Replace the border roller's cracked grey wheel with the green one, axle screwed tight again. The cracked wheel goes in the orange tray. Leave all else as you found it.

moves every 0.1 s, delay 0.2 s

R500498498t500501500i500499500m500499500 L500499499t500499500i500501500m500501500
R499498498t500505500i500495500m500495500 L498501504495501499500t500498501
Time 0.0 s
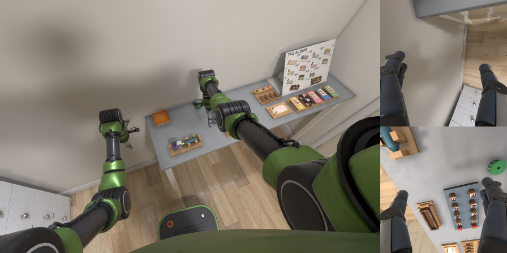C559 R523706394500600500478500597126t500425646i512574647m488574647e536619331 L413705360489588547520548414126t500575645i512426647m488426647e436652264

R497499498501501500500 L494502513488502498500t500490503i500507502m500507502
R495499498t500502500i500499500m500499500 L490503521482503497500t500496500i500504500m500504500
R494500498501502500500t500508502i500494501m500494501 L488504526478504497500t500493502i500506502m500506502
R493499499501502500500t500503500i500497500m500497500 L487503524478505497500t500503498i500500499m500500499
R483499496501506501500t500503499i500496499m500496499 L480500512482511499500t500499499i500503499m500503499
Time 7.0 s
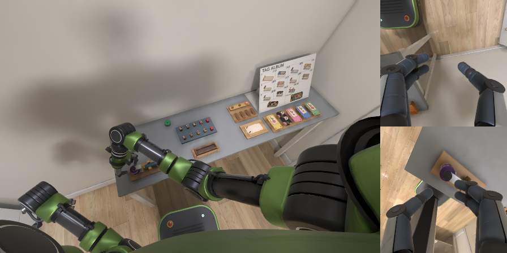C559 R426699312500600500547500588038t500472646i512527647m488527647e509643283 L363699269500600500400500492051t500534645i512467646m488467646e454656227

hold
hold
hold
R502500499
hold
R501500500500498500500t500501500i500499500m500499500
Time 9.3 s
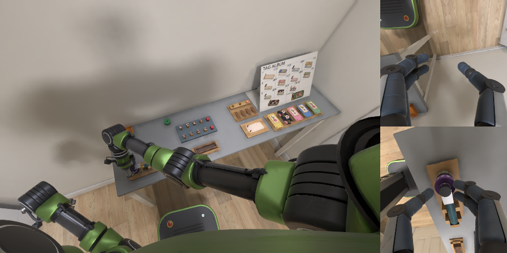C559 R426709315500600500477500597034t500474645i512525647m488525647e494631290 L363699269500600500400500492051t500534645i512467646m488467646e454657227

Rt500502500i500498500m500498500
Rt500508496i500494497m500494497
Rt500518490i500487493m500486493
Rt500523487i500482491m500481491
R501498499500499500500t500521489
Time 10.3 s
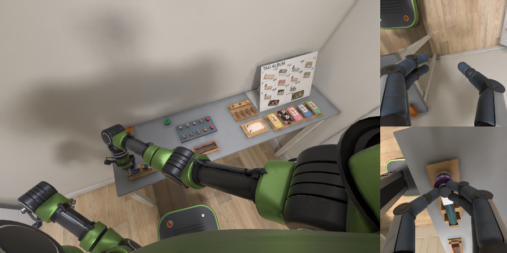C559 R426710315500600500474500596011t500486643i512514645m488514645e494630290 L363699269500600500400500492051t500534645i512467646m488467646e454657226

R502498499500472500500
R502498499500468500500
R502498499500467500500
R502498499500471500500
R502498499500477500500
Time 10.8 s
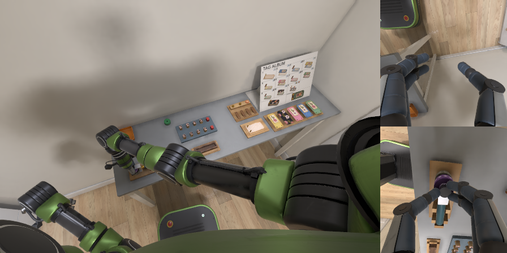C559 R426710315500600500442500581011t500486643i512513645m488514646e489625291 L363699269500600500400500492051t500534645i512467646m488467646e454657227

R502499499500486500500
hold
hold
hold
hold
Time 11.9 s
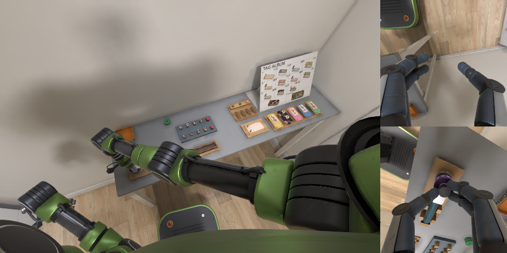C559 R426710315500600500423500564014t500483644i512514646m488515646e485621291 L363699269500600500400500492051t500534645i512467646m488467646e454657227

R501494500t500498500
hold
Ri500502500m500502500
Rt500498500i500503500m500502500
Rt500498501m500503500
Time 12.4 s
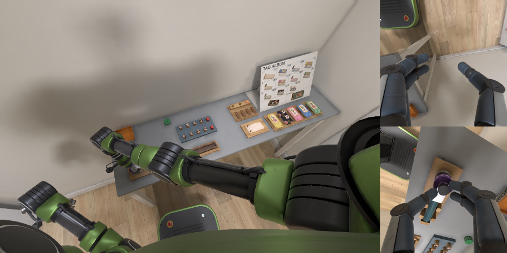C559 R426708315500600500423500564021t500481644i512518646m488519646e485622291 L363699269500600500400500492051t500534645i512467646m488467646e454657227

R501499499t500497501i500503500
Rt500498501
Ri500501501
hold
R502498499500507500500
R502498498500518500500
R502499498500536500500
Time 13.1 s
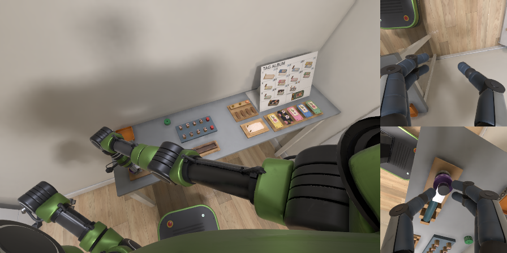C559 R425708315500600500423500564027t500478645i512522646m488522646e485621291 L363699269500600500400500492051t500534645i512467646m488467646e454657227

R501499498500553500500
R502500499500566500500
R502499499500573500500
R502499498499576500500
R502499498499577501500
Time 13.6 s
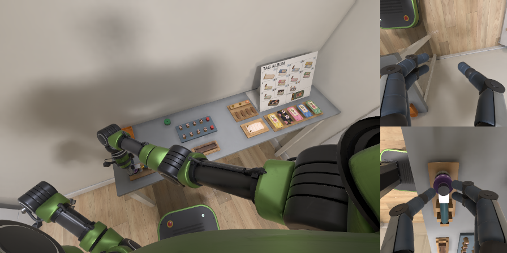C559 R425708315500600501467499594027t500478645i512522647m488522646e492629291 L363699269500600500400500492051t500534645i512467646m488467646e454657227

R501499498499576501500
R501499498500576502500
R501499499500570502500t500507501i500491500m500493501
R501499499500558502500t500501500i500498499m500499500
R500498499500541502500t500508497i500492497m500494498
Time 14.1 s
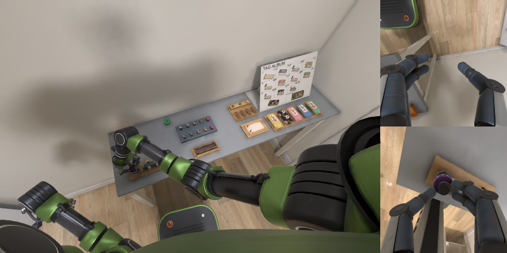C559 R425708315502600500569499573027t500478645i512522647m488522646e510644283 L363699269500600500400500492051t500534645i512467646m488467646e454657227

R500499499t500506500i500494500m500495500
R500499499501509501500t500504501i500497501m500496501
Ri500501501
R501500500501501500500i500499500m500498500
Rt500505498i500495498m500496498
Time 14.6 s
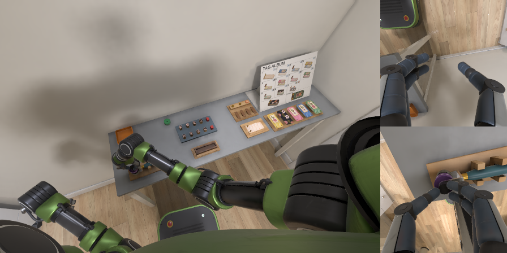C559 R425708315500600499597500525012t500485645i512514647m488515646e517649277 L363699269500600500400500492051t500534645i512467646m488467646e454657227

R502500499500494500500
R502500499500483500500t500506498i500494499
R502500500500466500500
R502501500500449499500i500496499m500498500
R501501500500437500500t500504499i500496499
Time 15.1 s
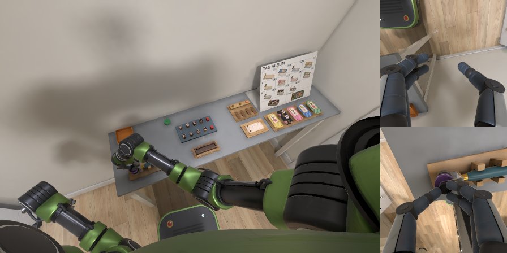C559 R425708315500600500595500530007t500488645i512513646m488512645e517649278 L363699269500600500400500492051t500534645i512467646m488467646e454657227

R501501499500430500500i500496498m500497499
R502501499499428500500t500504498
R502502499499428499500t500505498i500495498m500495498
R502502499499428499500
R502501499499428499500t500506498i500494498m500494498
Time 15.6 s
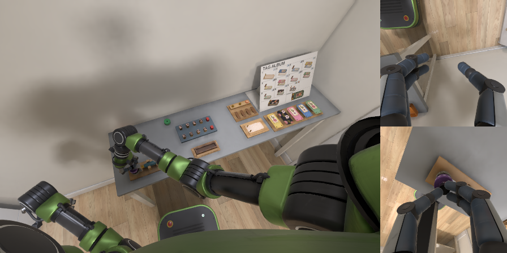C559 R425707316500600501550499587004t500490644i512510646m488512646e505641286 L363699269500600500400500492051t500534645i512467646m488467646e454657227

R503501499499427499500t500507497i500493497m500493497
R503501499499427499500t500508497
R503501499500427499500i500492497m500492497
R503501498500427499500t500509496i500491496m500491496
R503502498500427499500t500510496
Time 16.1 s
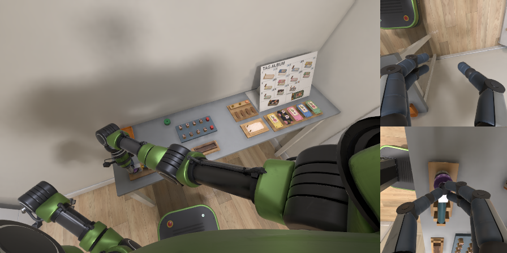C559 R425707316499600500443499582004t500491643i512511646m488512646e488625292 L363699269500600500400500492051t500534645i512467646m488467646e454657227

R502501498501427499500t500511496i500490496m500490496
R502501499501428499500t500512495i500489495m500489495
R502502499501428499500
R502502499501428499500
R502502499502427500500
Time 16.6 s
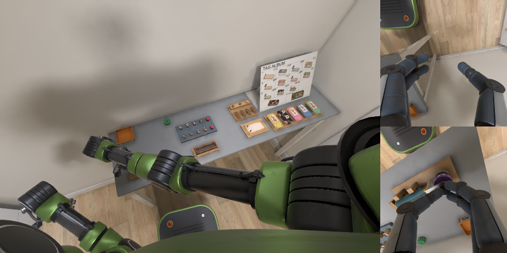C559 R425707316499600499400499492004t500491643i512511646m488512646e485625284 L363699269500600500400500492051t500534645i512467646m488467646e454657227

R502501499502427500500
R502501499502427500500
R502501499502427500500
R502501500501427500500
R502501500501427501500
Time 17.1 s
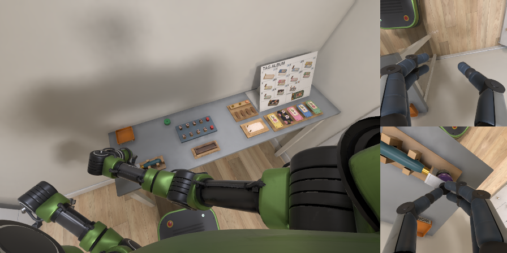C559 R425707316500600499456499410004t500490643i512510646m488512646e499640275 L363699269500600500400500492051t500534645i512467646m488467646e454657227

R502501500501427501500
R501501499501434502500
R501501500501445502500
R501500500501461502500t500510495i500491496m500491496
R501499500501478501500t500501499i500499499m500499499
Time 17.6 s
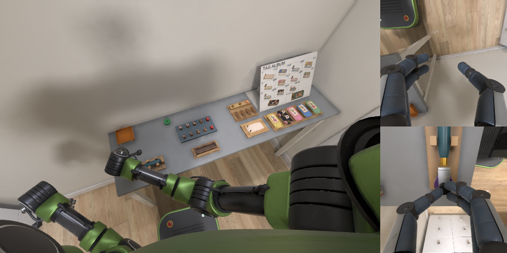C559 R425707316501600499554499416004t500490643i512510646m488512646e515649271 L363699269500600500400500492051t500534645i512467646m488467646e454657227

Rt500491502i500508501m500507501
R501497500t500487502i500512501m500510501
R501497499t500486502i500512501m500511501
Rt500492501i500507501m500506501
Rt500498500
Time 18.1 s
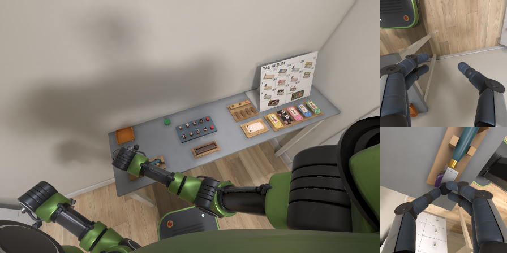C559 R425707316500600500579500439015t500484645i512516646m488516646e519651271 L363699269500600500400500492051t500534645i512467646m488467646e454657227

hold
hold
R502501499500511500500
R503503499500525500500
R503503499500543500500
